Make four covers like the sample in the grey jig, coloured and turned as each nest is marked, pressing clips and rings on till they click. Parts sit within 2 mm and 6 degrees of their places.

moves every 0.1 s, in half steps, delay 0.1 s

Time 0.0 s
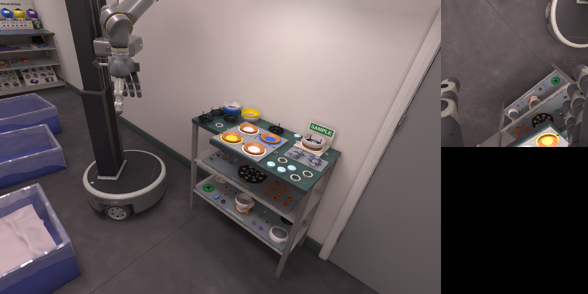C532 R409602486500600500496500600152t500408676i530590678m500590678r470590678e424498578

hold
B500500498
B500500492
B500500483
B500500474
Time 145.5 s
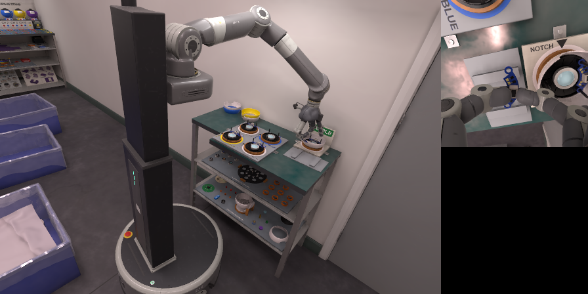C532 R614649528501600500581499559005t500484658i530611667m500512659r470611668e537525547

R418508584501480502500e439474549
R421508581501480502500e438476545
R425510577501484502500e442484540
R435510566498486501500
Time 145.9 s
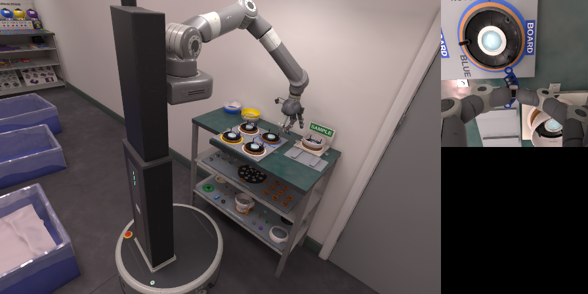C532 R597650546501600501571499570005t500484658i530611667m500512659r470611668e523518559

R453510545498490501500
R473508528501494502500
R488506512
hold
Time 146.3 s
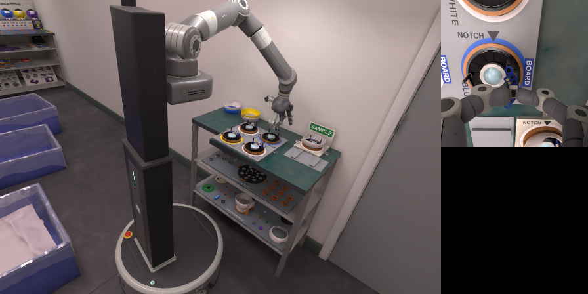C532 R587652555500600500566499575005t500484658i530611667m500512659r470611668e515517564

hold
hold
R497502499
R497508499
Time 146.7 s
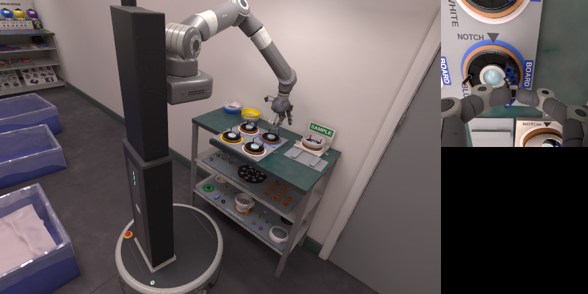C532 R587653555500600501566499575005t500484658i530611667m500512659r470611668e515517564

R497516499
R499522498
R500528500
R500528500
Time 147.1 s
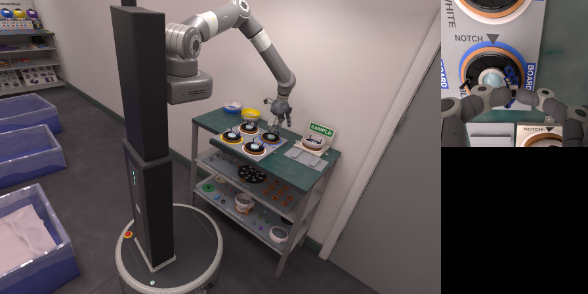C532 R587656555500600501566500575005t500484658i530611667m500512659r470611668e516519564

R500522500
R500514500
hold
hold
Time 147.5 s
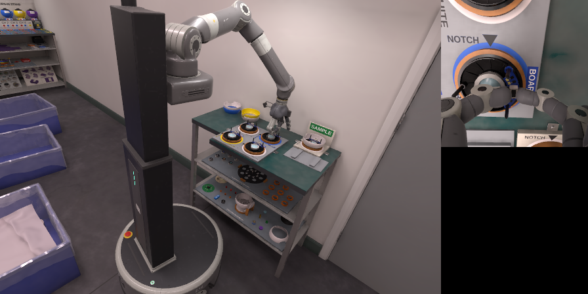C532 R587661555500600500566500575005t500484658i530611667m500512659r470611668e517522564

R500500500
hold
Rt500501500
R500500500500498500500m500499500
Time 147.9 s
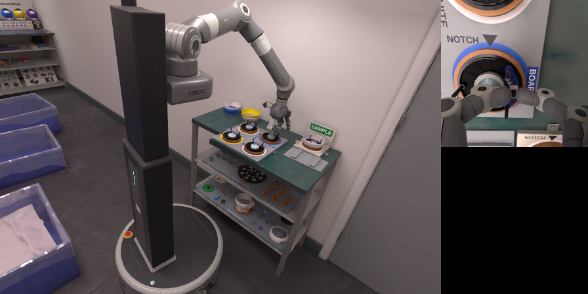C532 R587661555500600501566499575005t500484658i530611667m500512659r470611668e517522564

Rt500499500m500501500
R500498500t500498500m500503500
R500496500t500496500m500504500
R500486500t500496500i500506496m500505500r500506496e492492502
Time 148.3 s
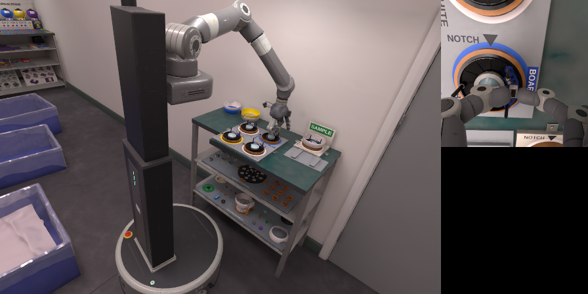C532 R587661555500600501566499575007t500483658i530611667m500514659r470611668e517522564

R500474500i500509493r500510493e488484503
R500458500i500510492r500510492e487474501
R499446498i500508494m500501501r500507494
R499452498i500505496r500504496
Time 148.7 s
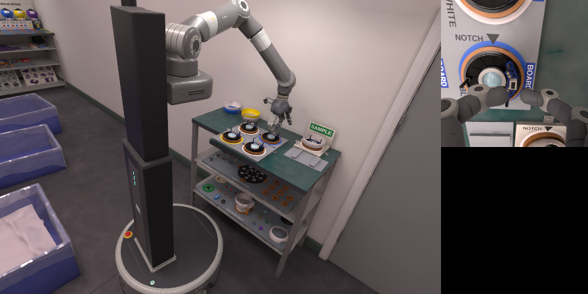C532 R587653555500600501566499575014t500480658i530620660m500518659r470620661e515518565

R500466500
R500484500i500501499
hold
hold
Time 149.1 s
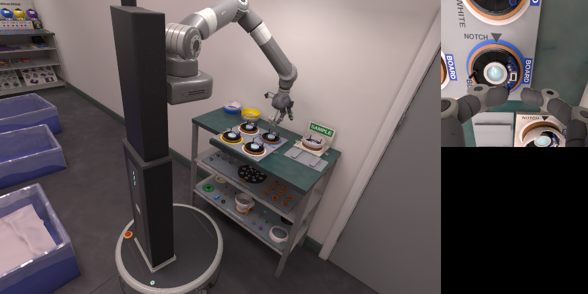C532 R587647555500600501566499575015t500479658i530624657m500518660r470620662e513513564

Rt500499501m500501500r500503497
Rt500492509i500496504m500509508r500499501
Rt500470519i500485511m500531518r500489507
R500500500499500498500t500448520i500474518m500549519r500483511
Rt500442510i500472516m500555509r500475513
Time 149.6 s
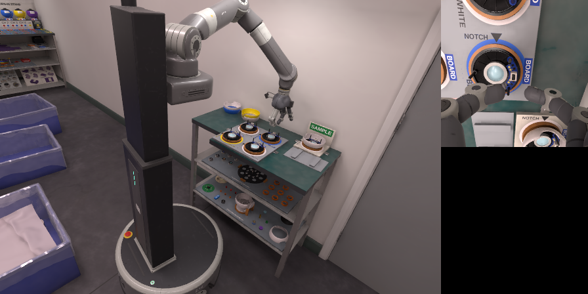C532 R587647555500600501566500575036t500470667i530620661m500530670r470616665e513513564

Rt500455500i500480510
Rt500473496m500521498
Rt500488497m500512498
hold
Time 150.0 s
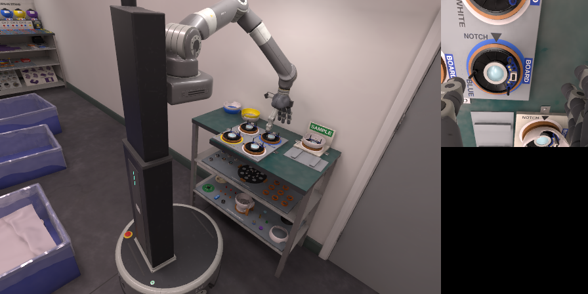C532 R587647555501600500566499575149t500412677i530592677m500584680r470592677e513513564

R498500501t500503499i500495500m500497499r500494500
R494500509500496500500t500511500i500487501m500488500r500487501
R486500523500490500500t500511499i500488500r500488500
R471500544500478500500t500509499i500491500m500492499r500495500
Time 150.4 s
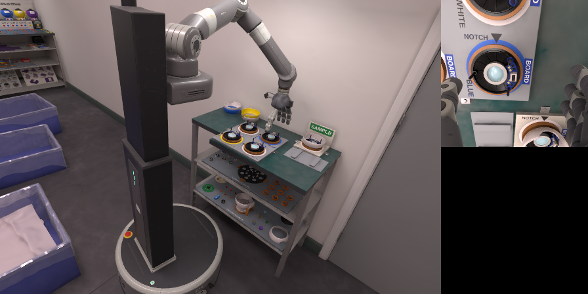C532 R586647556501600500565499576147t500413677i530585678m500584679r470584678e512513564

R457500564500468500500t500501499m500497499r500496499e464494518
R447500582500462500500t500500499m500498500r500497500e453494522
R440502593500456500500t500501500m500499500r500498500e450494521
R436502598498452501500t500499500r500499500e450498521
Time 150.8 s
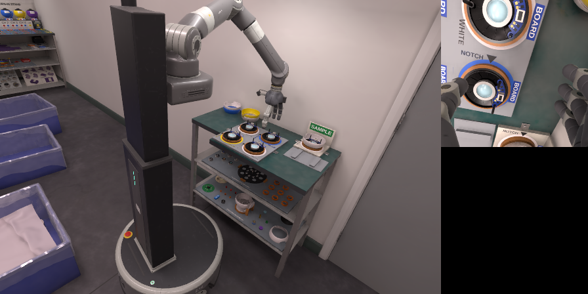C532 R578647569501600500546499589133t500419676i530576678m500576678r470576678e505511568

R436500598498452501500t500502501i500498500m500498500r500498500e452500520
R436500598501452502500t500503500i500499500m500500499r500499500e454500517
R437502595501452502500t500505500m500499500r500499500
R438502597500454500500t500502500i500501500m500501500r500501500
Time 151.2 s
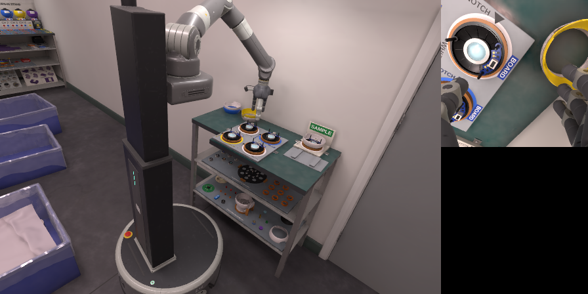C532 R563648591500600500511500599130t500421676i530575678m500574678r470574678e494511572

R436500598500454500500
R436500598500452500500e460516515
R436502598500452500500e463522516
R435502596501452502500e471524513
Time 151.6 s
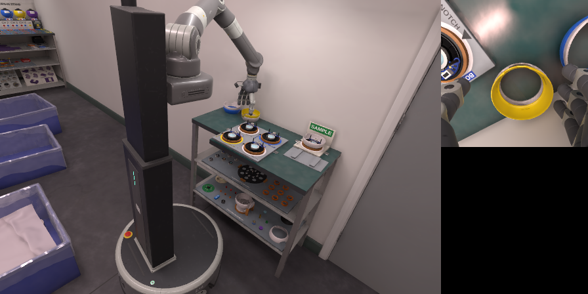C532 R547648615500600499469501595129t500423676i530575678m500575678r470575678e483515576

R438500594503454501500
R445502583502460499500
R454500570500466500500
R468500550501476502500
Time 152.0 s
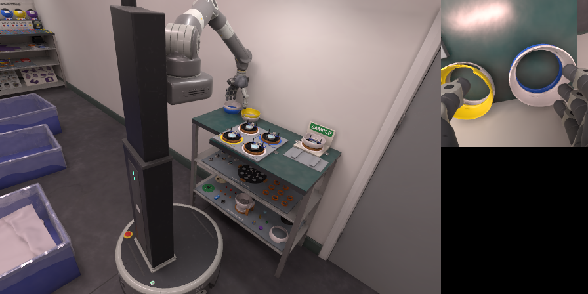C532 R536648633500600499443501582129t500423676i530575678m500576678r470575678e480519578

R481500530503486501500
R493500511
R498500504500498500500
hold
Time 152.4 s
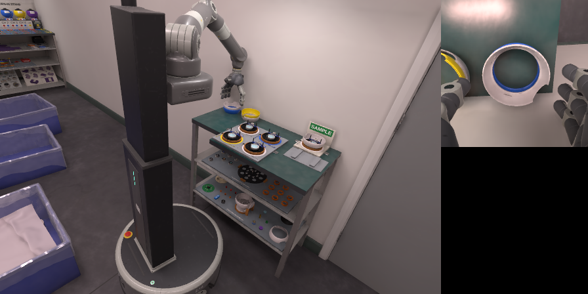C532 R531648641500600500433500574129t500423676i530575678m500576678r470575678e479522579

hold
R500518500
R498534501e502526503
R498540501503502501500e501530506
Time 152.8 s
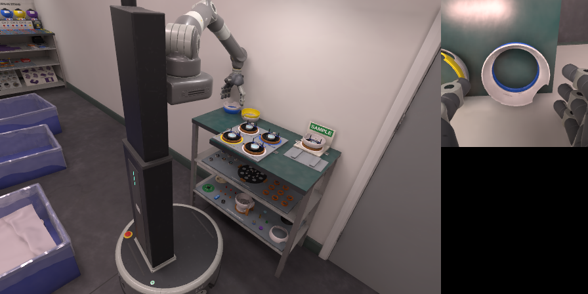C532 R530651641500600499432501574129t500423676i530575678m500576678r470575678e479526580

R499532503
R500520500
R499512498
R500506500
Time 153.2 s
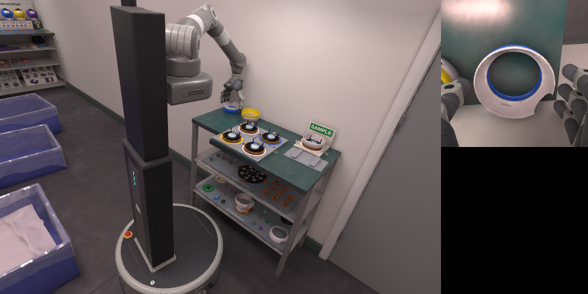C532 R530657642500600500433500574129t500423676i530575678m500576678r470575678e480529580

R500502500
hold
hold
Rt500508500i500492500m500491500r500492500
Rt500512500i500489500m500488500r500488500
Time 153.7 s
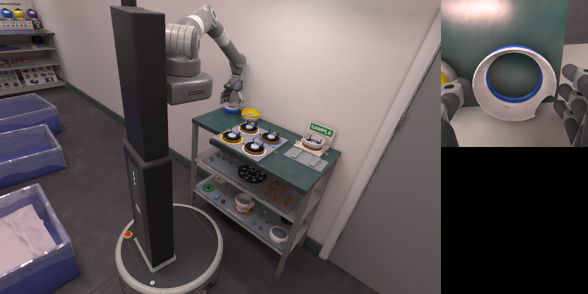C532 R530658642500600501433499574126t500424676i530574678m500574678r470573678e480530580

Ri500489500m500488500r500488500
Rt500505500i500489500m500500501r500489500
Rt500496500i500502500m500497501r500501500
Rt500499501i500503500m500495501r500502500
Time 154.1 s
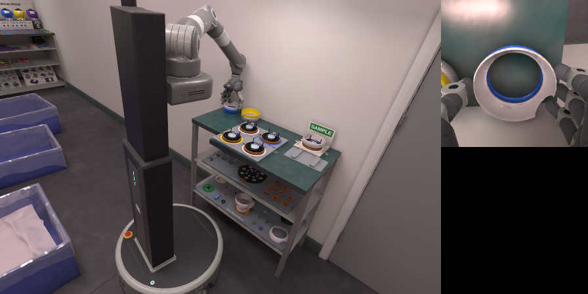C532 R530658642500600501433499574115t500430676i530562678m500569678r470561678e480530580

Rt500501501i500502500m500494500r500502500
Rt500505501i500496500m500492500r500496500
R500492500t500507500
R500480500t500508500i500496500r500496500
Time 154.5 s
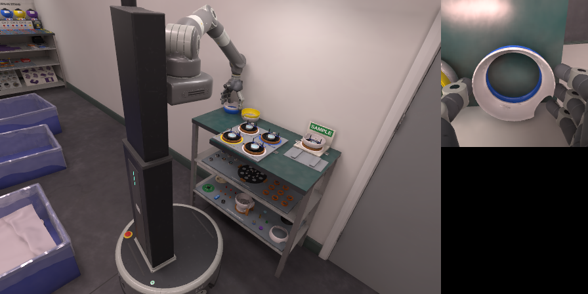C532 R530658642500600501433499574114t500429677i530563678m500566678r470561678e480530580

R501468494500498500500i500497500m500493500r500497500
R504466483500496500500m500491500
R511468468500492500500
R519472446498486501500
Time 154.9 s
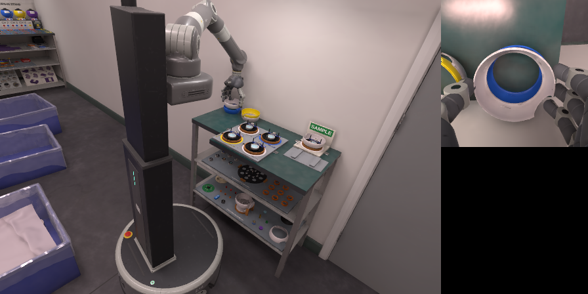C532 R531651639500600501431499573112t500431676i530561678m500566678r470558678e479524579

R527476425498480501500e513442483
R531482406500474500500
R534486395499472498500
R537488388497470499500
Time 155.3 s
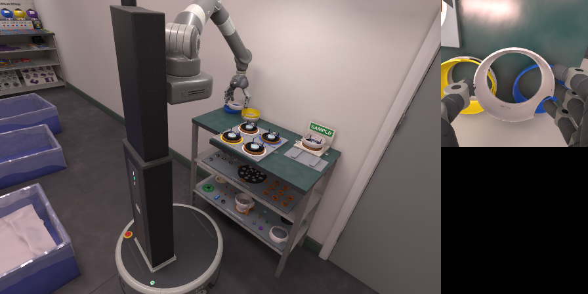C532 R537647621500600501420500560111t500431676i530560678m500565678r470558678e483510575

R537490388498470501500e549446461
R538492390498470501500e552452459
R536494391498470501500e555458456
R536496391498470501500
